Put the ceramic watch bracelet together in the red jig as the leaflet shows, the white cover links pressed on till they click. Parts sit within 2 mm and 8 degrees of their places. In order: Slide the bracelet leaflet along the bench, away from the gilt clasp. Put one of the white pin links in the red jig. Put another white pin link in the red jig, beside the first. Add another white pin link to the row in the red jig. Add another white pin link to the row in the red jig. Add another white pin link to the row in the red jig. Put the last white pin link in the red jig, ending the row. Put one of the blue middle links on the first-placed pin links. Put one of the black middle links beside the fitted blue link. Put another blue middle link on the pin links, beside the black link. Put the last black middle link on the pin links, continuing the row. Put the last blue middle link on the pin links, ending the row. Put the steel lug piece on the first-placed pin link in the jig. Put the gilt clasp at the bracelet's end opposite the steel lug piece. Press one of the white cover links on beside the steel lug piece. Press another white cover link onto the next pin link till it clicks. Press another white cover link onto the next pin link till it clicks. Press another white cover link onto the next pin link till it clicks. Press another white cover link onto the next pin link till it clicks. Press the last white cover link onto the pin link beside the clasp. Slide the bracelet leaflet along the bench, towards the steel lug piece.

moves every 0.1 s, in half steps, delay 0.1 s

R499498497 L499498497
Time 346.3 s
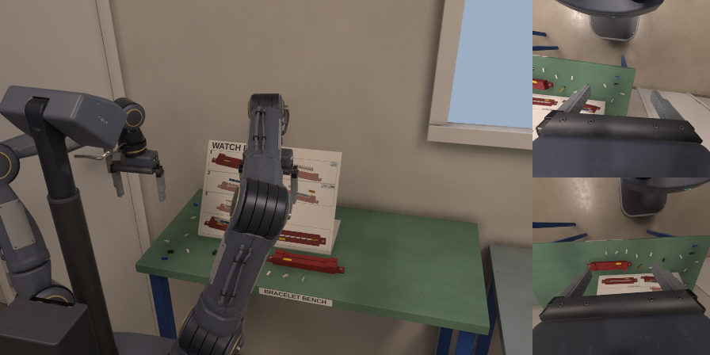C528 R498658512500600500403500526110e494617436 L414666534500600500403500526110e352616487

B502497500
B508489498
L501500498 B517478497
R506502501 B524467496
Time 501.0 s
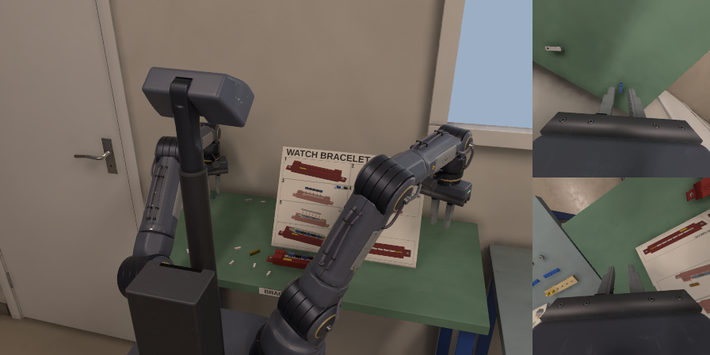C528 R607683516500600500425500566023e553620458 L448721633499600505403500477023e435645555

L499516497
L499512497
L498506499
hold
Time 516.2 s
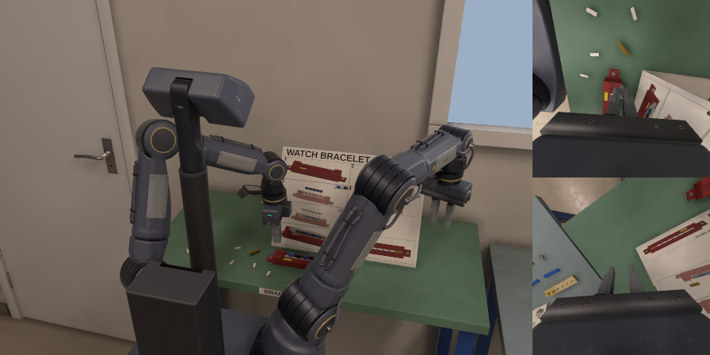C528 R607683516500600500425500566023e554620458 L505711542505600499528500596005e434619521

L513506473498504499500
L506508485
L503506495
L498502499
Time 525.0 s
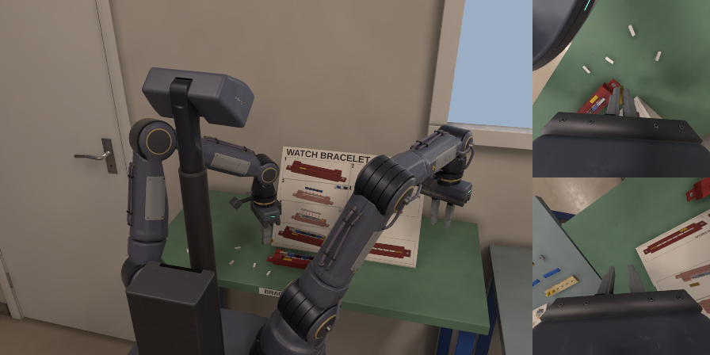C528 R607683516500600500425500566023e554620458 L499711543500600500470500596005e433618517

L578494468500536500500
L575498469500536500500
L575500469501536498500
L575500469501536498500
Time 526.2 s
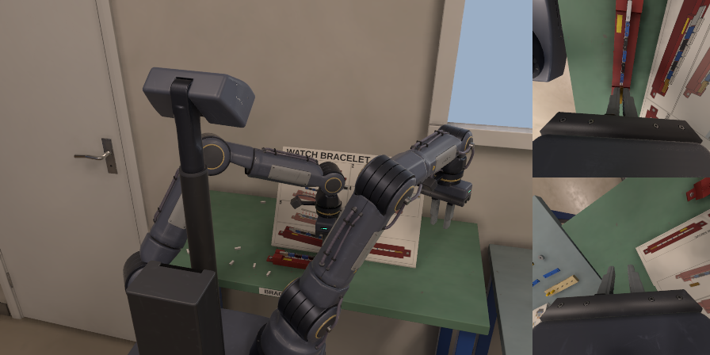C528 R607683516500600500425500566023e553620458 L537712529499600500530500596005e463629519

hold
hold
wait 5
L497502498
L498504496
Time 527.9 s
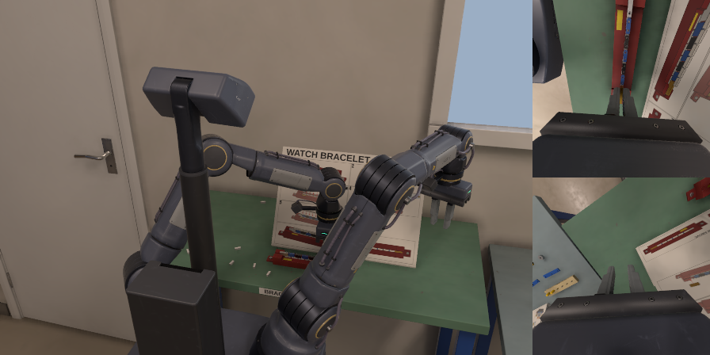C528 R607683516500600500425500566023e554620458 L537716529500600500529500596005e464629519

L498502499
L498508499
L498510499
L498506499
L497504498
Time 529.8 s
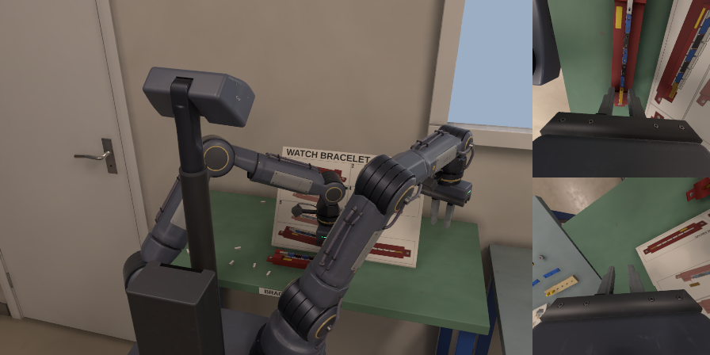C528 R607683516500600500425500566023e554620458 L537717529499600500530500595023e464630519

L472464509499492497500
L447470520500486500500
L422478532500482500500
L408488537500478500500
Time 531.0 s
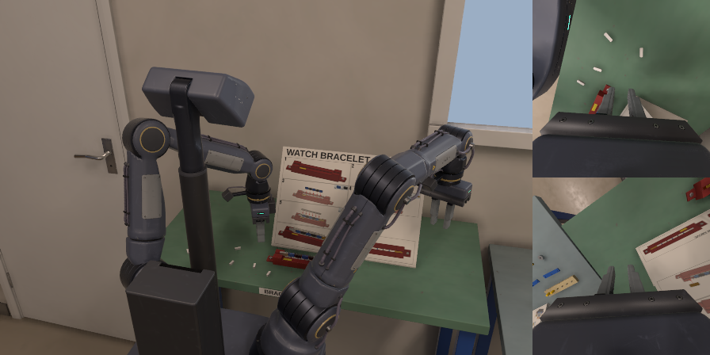C528 R607683516500600500425500566023e554620458 L486711550501600500486500599023e424617518

L428520526502482501500
L442528520502486501500
L465530512499490502500
L485526505499494502500
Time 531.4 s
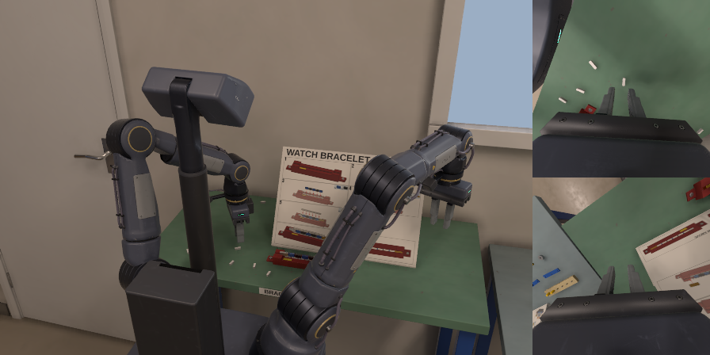C528 R607683516500600500425500566023e554620458 L474717555500600500475500597023e418617517

L495520501
L497510498
L497504498
L498500499
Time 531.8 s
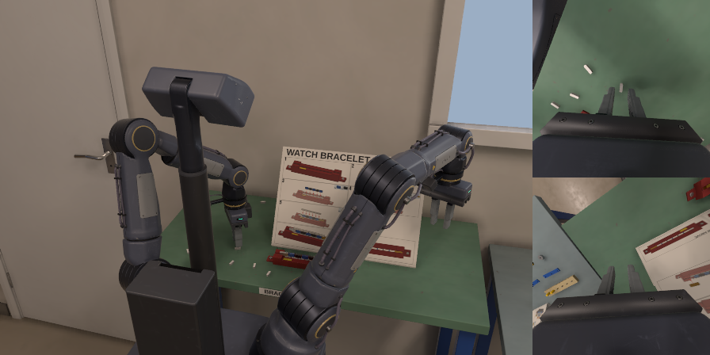C528 R607683516500600500425500566023e554620458 L473720555500600500474500597023e420617518

hold
hold
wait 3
L498508499
L499516497
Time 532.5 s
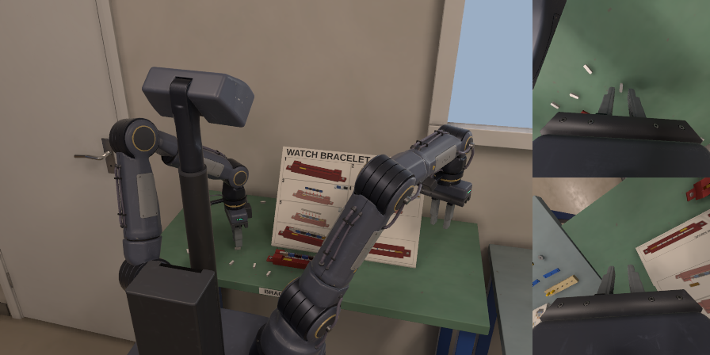C528 R607683516500600500425500566023e554620458 L473720555500600500474500597023e420617519

L499520497
L498518499501502498500
L497512498
L497506498
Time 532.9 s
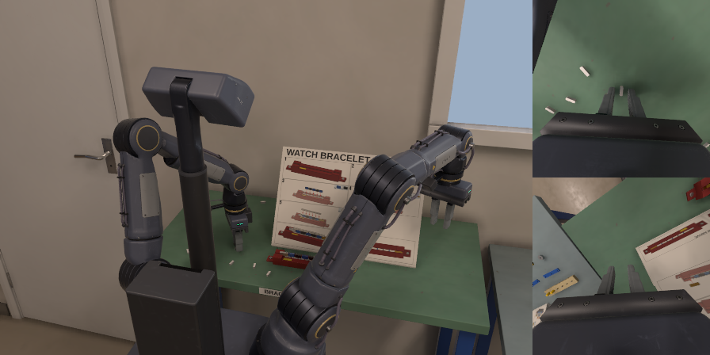C528 R607683516500600500425500566023e554620458 L473724555500600500475500597023e421618520

L498502499
hold
hold
L498498499500500500477
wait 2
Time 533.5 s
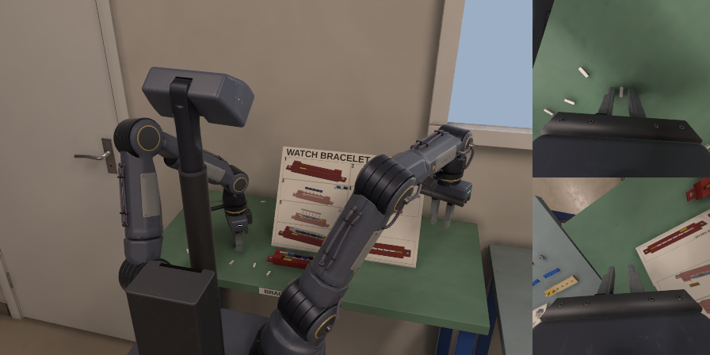C528 R607683516500600500425500566023e554620458 L473725555500600500475500597023e422618520

hold
hold
hold
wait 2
L498486496
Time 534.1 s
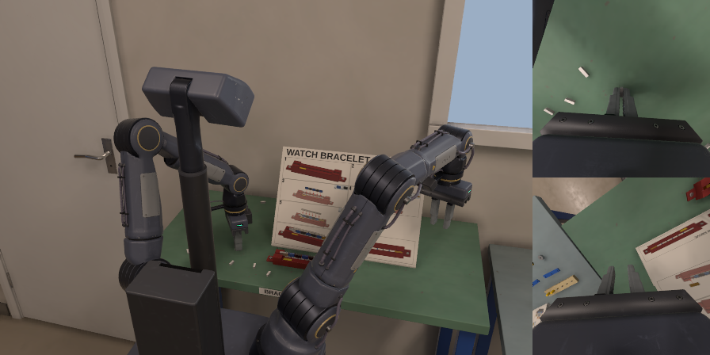C528 R607683516500600500425500566023e554620458 L473725555500600500475500597005e422618520

L499470497500502500500
L511452493500512500500
L524444486500520500500
L547452474500528500500
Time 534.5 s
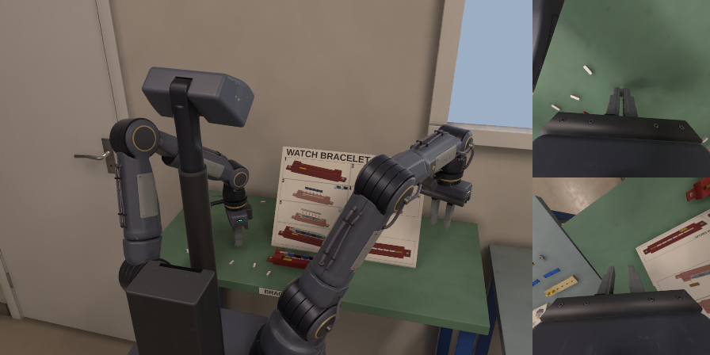C528 R607683516500600500425500566023e554620458 L475717554500600500481500598005e419617517

L568464465500532500500
L580480460500532500500
L582490457500532500500e554506506
L579496458501532498500e557508505
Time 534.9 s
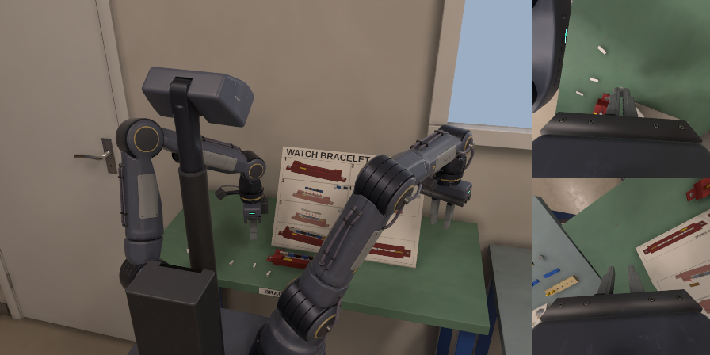C528 R607683516500600500425500566023e554620458 L490711547499600500504500600005e428617518

L576500460501530498500e554510506
L565502466499526497500e551510508
L553504472498522499500
L536508481500514500500
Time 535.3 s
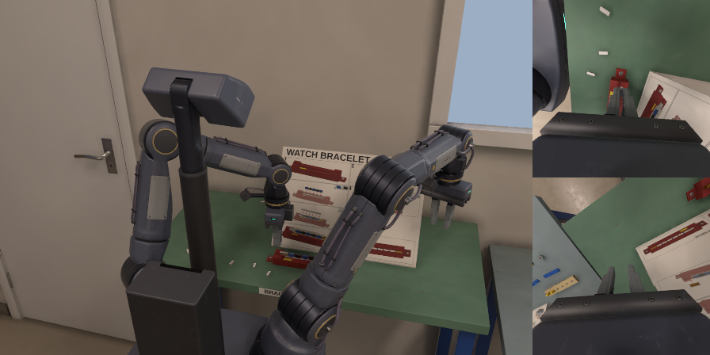C528 R607683516500600500425500566023e554620458 L507711539500600500526500596005e438619520

L521512487501508498500
L508510493
L499506497
hold
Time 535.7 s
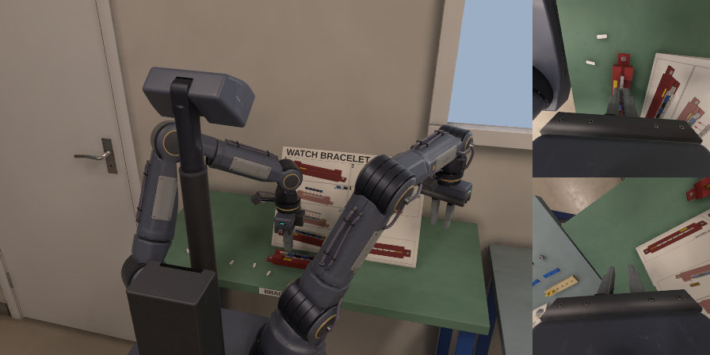C528 R607683516500600500425500566023e554620458 L510713537500600500530500595005e441620520

L498500499
hold
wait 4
L497502498
L497506498
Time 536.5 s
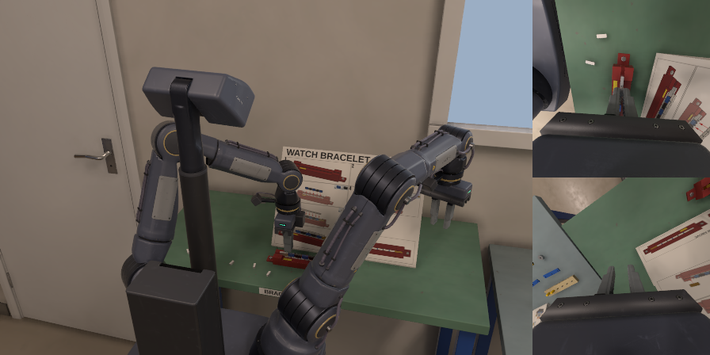C528 R607683516500600500425500566023e554620458 L510714537500600500530500595005e442620520

L498506499
L497506501
L497506501
L497508498
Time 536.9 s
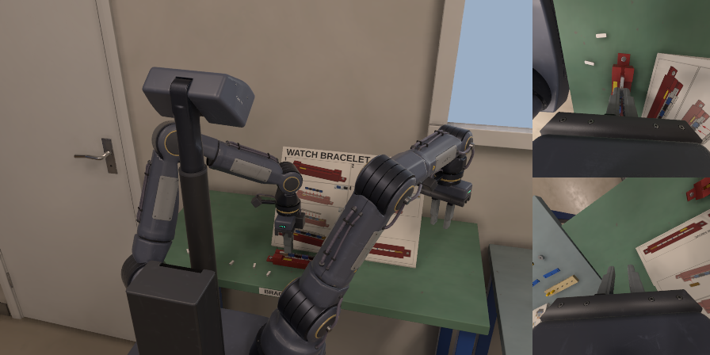C528 R607683516500600500425500566023e554620458 L510715537500600500530500595005e442621521

hold
hold
hold
L498504499
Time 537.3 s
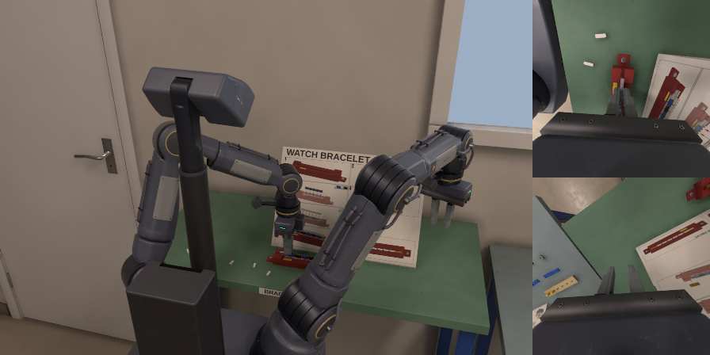C528 R607683516500600500425500566023e554620458 L510716537500600500530500595005e442621521

L498508499
L497510498
L497514498
L497516498
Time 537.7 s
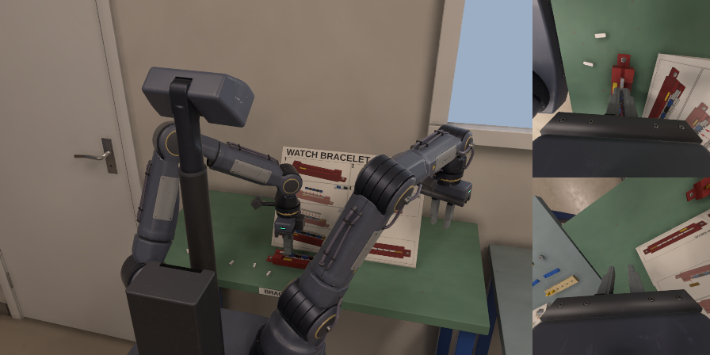C528 R607683516500600500425500566023e554620459 L510716537501600500530499595005e443621521

L497516498499500502500
hold
hold
L497510498
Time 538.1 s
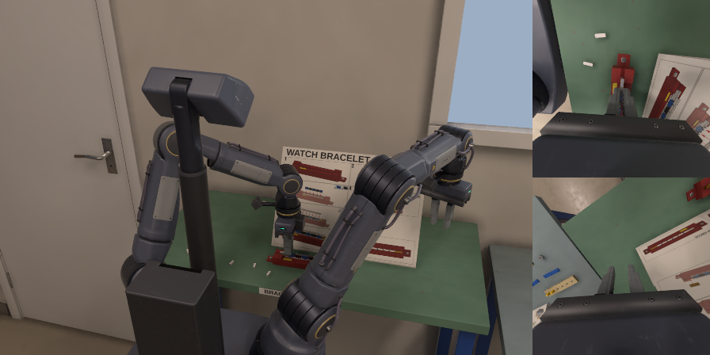C528 R607683516500600500425500566023e554620459 L510716537500600500530500596005e443621521

L497504498
L497500498
L497498498500500500518
hold
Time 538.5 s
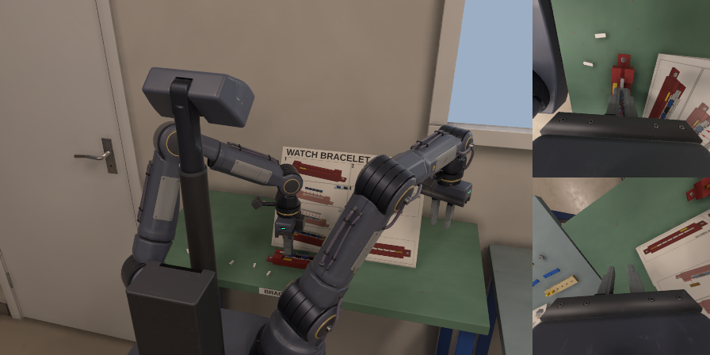C528 R607683516500600500425500566023e554620459 L510716537500600500530500595005e443621521

hold
hold
hold
hold
L498484499
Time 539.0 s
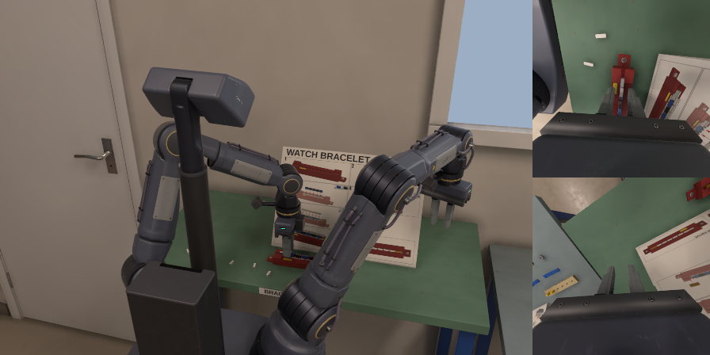C528 R607683516500600500425500566023e554620458 L510716537500600500530500595023e443621521

L496470500500498500500
L485472498500490500500
L473482499500480500500
L463490500500470500500
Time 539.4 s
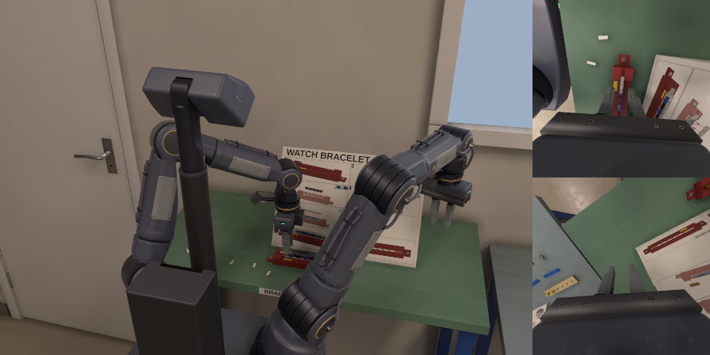C528 R607683516500600500425500566023e554620458 L509712537500600500525500597023e439619519

L459494500500466500500
L454498499500464500500
L454498499500464500500
L456498500500464500500
